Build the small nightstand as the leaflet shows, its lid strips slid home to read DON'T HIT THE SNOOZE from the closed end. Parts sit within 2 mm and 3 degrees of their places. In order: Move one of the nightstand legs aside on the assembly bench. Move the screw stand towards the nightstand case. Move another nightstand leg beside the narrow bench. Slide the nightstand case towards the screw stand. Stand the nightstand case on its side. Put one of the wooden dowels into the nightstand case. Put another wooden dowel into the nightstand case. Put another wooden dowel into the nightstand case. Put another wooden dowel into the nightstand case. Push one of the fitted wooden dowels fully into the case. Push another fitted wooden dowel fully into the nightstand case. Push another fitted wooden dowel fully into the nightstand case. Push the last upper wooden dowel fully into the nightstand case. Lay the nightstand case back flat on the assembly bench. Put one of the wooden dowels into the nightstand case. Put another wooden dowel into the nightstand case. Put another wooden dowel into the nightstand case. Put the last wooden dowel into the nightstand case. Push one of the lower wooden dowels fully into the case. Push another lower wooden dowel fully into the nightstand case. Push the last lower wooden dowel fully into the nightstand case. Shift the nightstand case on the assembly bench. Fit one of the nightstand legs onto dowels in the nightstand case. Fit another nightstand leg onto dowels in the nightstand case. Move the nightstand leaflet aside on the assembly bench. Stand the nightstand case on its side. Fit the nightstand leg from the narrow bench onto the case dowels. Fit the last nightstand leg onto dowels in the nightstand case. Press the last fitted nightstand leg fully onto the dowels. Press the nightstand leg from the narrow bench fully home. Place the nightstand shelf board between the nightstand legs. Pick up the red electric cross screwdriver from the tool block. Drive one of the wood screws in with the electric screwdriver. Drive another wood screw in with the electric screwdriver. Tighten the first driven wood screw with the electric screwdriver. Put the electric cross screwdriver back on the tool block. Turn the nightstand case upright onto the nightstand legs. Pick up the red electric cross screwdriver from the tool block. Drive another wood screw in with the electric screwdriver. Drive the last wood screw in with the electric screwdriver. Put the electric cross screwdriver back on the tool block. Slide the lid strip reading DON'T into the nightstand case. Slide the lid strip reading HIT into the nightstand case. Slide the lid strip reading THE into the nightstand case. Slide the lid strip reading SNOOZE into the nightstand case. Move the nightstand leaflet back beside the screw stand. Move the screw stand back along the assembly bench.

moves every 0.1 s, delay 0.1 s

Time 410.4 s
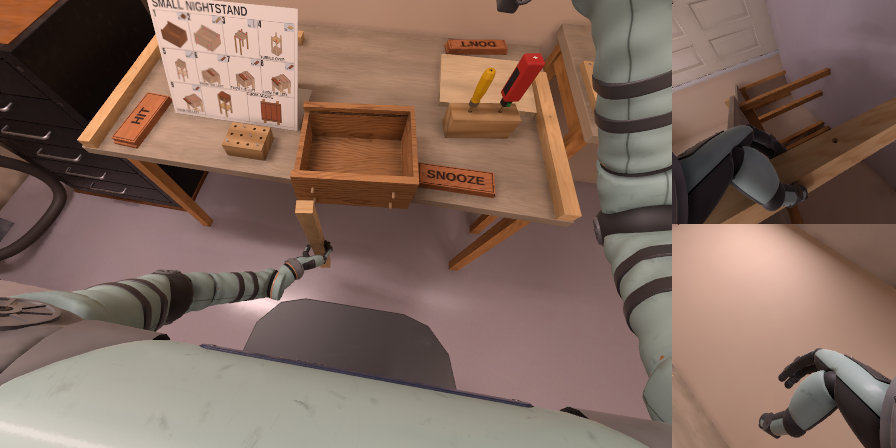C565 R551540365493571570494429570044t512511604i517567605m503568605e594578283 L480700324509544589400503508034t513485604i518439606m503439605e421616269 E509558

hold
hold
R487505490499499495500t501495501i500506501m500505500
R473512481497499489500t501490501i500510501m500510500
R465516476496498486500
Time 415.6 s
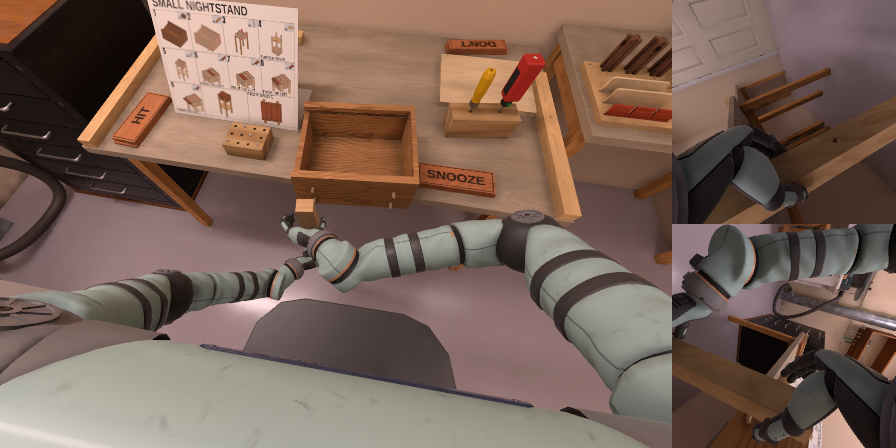C565 R478644319507555583400502507063t513501605i517577606m503578605e568593284 L481700324509544589400503508034t513485604i518439606m503439605e421616269 E509558

R501504506
R501501503
hold
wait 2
Rt500503500i500498500m500495500
hold
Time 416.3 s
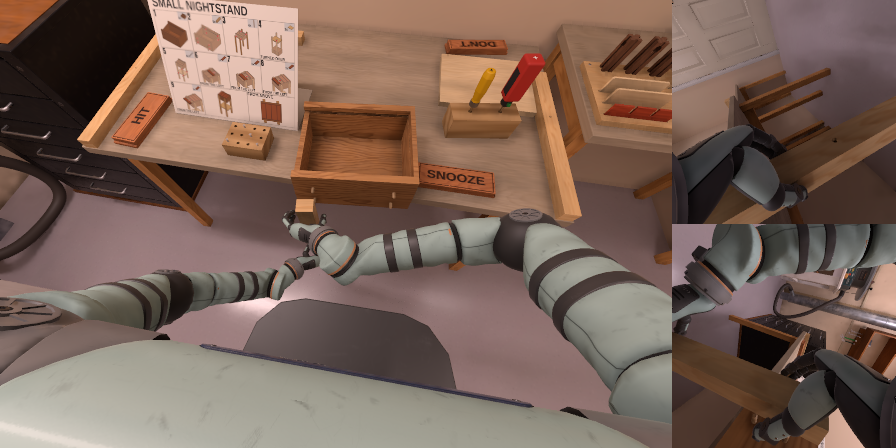C565 R478646322507555583400502506063t513502605i517577606m503577605e567593284 L481700324509544589400503508034t513485604i518439606m503439605e421616269 E509558

Rt500503500i500497500m500495500
Rt500503500m500495500
Rt500503500i500498500m500495500
Rt500503500i500497500m500495500
Rt500503500m500495500
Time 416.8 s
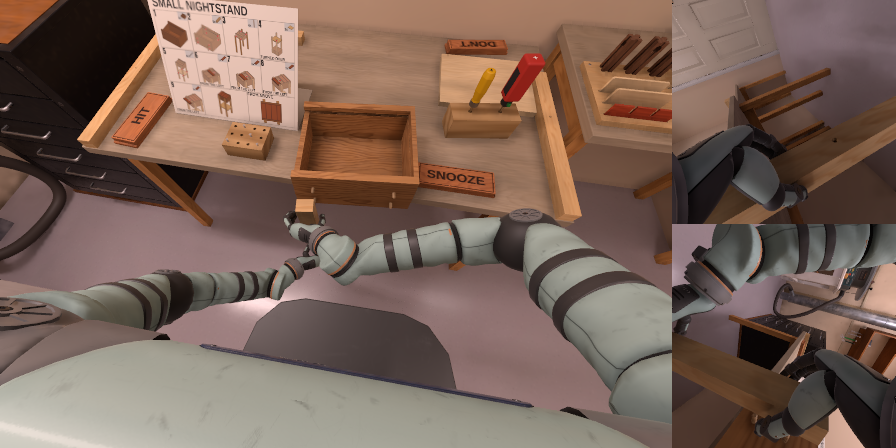C565 R478646322507555583400502506053t513506605i517574606m504570605e567593284 L481700324509544589400503508034t513485604i518439606m503439605e421616269 E509558

Rt500503500i500497500m500495500
Rt500503500i500497500m500495500
Rt500503500i500497500m500495500
Rt500504500i501497500m500494500
Rt500504500i501496500m500494500
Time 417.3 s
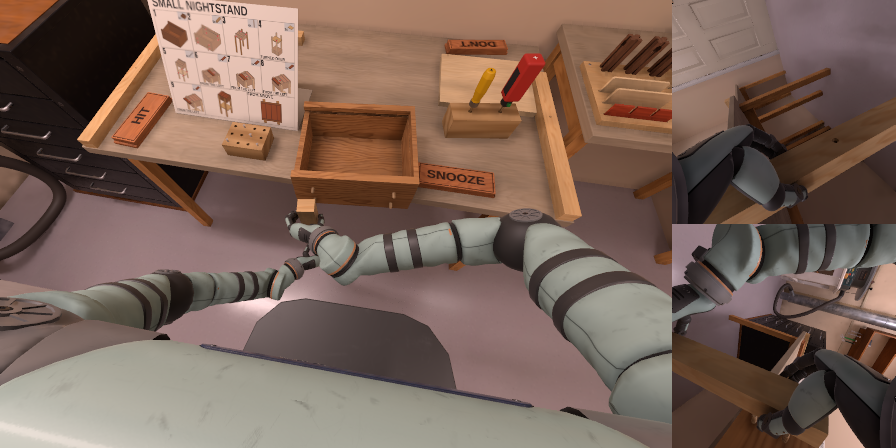C565 R478646322507555583400502506043t513510605i517569606m504562606e567593284 L481700324509544589400503508034t513485604i518439606m504439605e421616269 E509558

Rt500499500i500495500m500500499
Ri500494499
Ri500494499
Ri500494500
Lt504467488i499522492
